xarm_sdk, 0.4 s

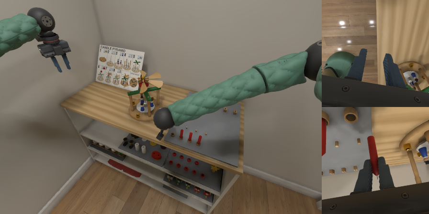R 682 77 101, 71 -4 -71, 5 100 0, 12. L 715 630 321, 0 0 -100, 88 -47 0, 31. Base. Head 11 40. Camera 146 23 641, 75 15 -65, 19 -98 0
right.set_servo_cartesian([682.0, 76.6, 100.5, -179.6, 45.1, 177.5])
right.set_gripper_position(95)
left.set_servo_cartesian([714.8, 629.6, 320.7, 179.9, 0.1, 62.1])
left.set_gripper_position(243)
base.move(0.0, 0.0, 0.0)
head.move(11.2, 39.8)

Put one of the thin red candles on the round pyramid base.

right.set_servo_cartesian([765.8, 131.0, 106.9, -180.4, 44.8, 207.9])
right.set_gripper_position(0)
left.set_servo_cartesian([715.6, 629.2, 320.7, 179.9, 0.1, 62.1])
base.move(0.0, 0.1, 0.0)
